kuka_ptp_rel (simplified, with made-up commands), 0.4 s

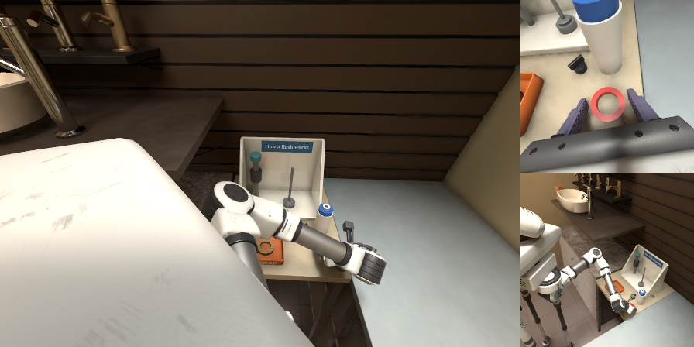R joints -75 96 118 125 143 86 57, 673 248 867, 36 62 -70, 87 -50 0, 70. Torso joints 686. Base. Head 50 36. Camera 226 67 1493, 52 62 -59, 77 -64 0

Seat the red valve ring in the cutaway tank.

GRIP(51.1)
